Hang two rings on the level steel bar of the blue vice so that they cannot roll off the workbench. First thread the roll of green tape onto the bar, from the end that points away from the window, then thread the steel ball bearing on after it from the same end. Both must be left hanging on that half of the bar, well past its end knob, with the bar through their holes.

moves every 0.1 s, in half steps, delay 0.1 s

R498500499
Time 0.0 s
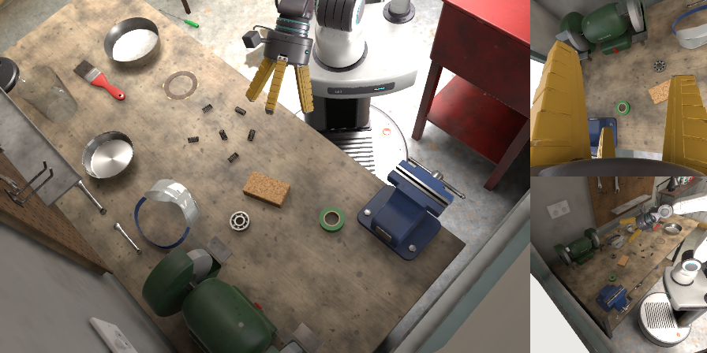C563 R476694378472564429421527556101e517640481

R498504499
R499510497e500510500
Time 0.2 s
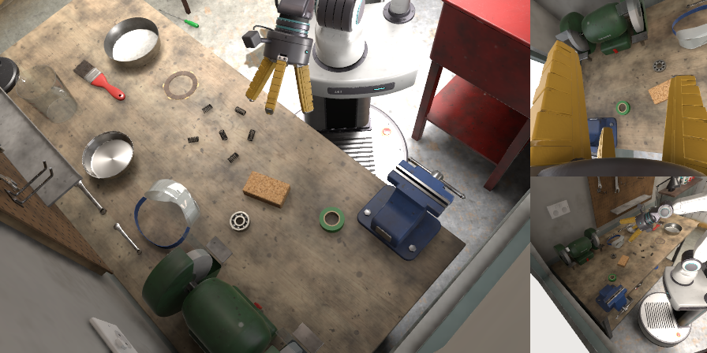C563 R476694378472564429421527556101e517640481

R499520497e500522500
R499530497e500532500
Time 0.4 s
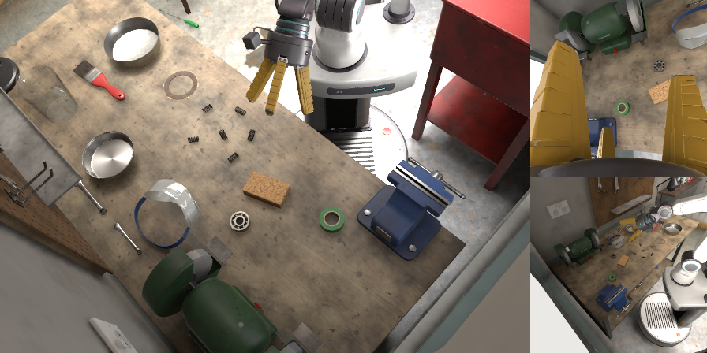C563 R476695378472564429421527556101e517640481

R498538499e500538500
R498548499e498542499
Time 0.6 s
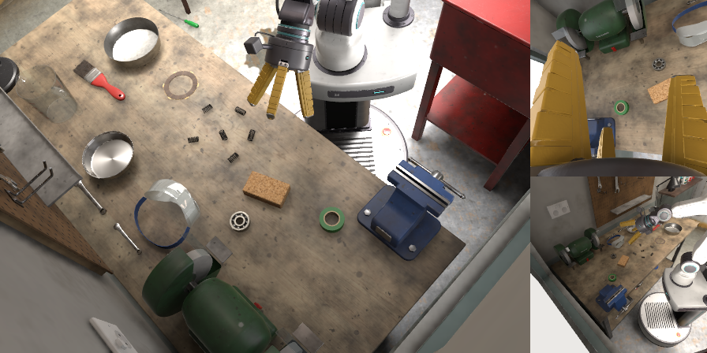C563 R476699378472564429421527556101e517644481

R498556499e499542497
R499550497e499542497
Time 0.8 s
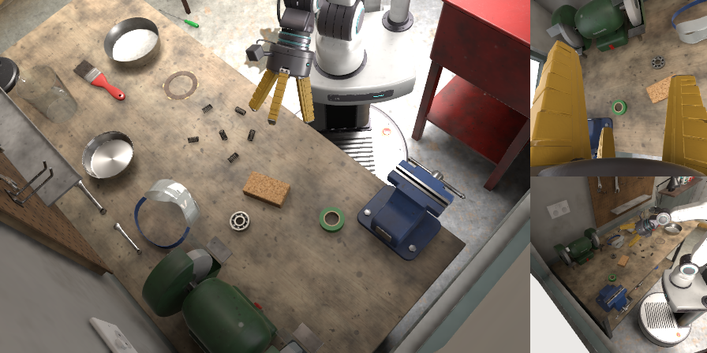C563 R476704378472564429421527556101e517648481

R499544497e498542499
R498538499e500542500
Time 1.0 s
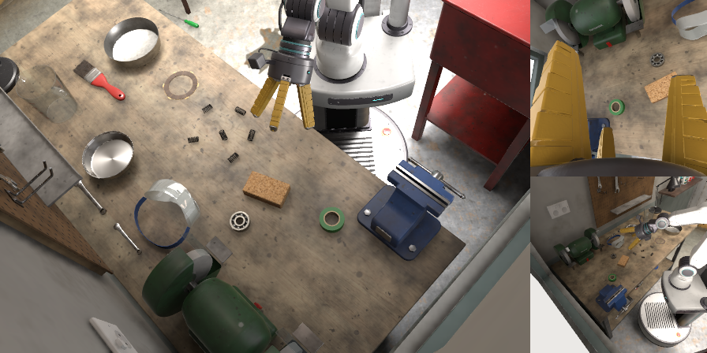C563 R476710378472564429421527556101e517653481

R498540499e500542500
R498542499e500542500
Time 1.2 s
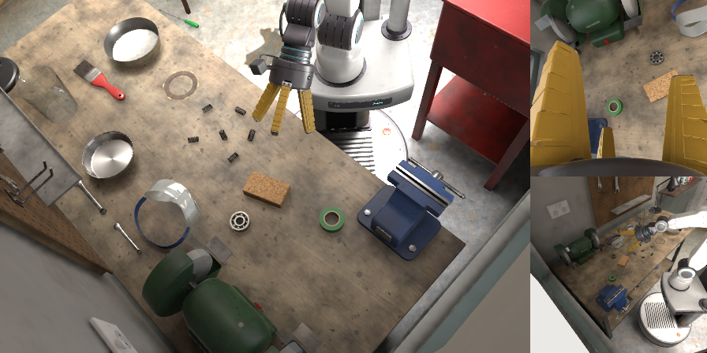C563 R476714378472564429421527556101e517657481

R499542497e500542500
R499542497e500542500
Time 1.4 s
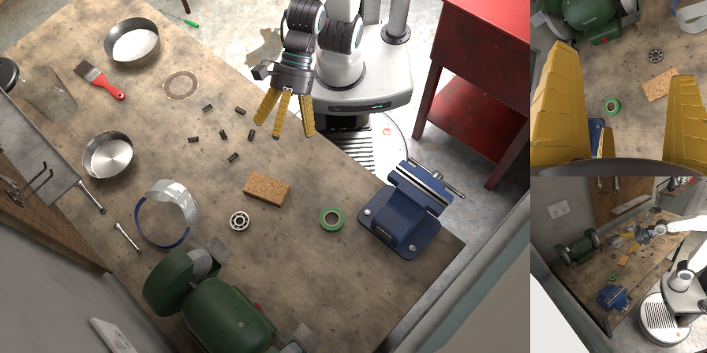C563 R476719378472564429421527556101e517662481

R498544499e500542500
R498542499e500542500
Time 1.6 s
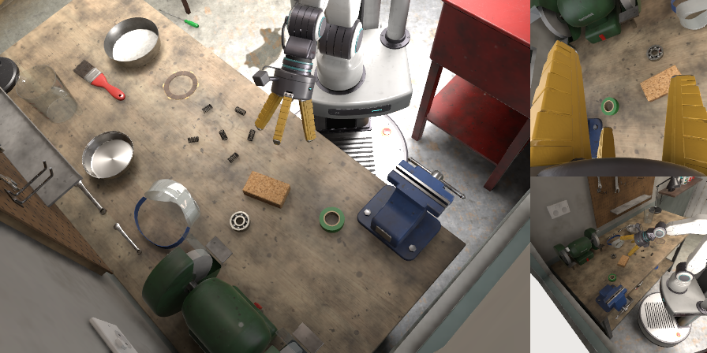C563 R476723378472564429421527556101e517666481

R498542499e500542500
R499542497e500542500
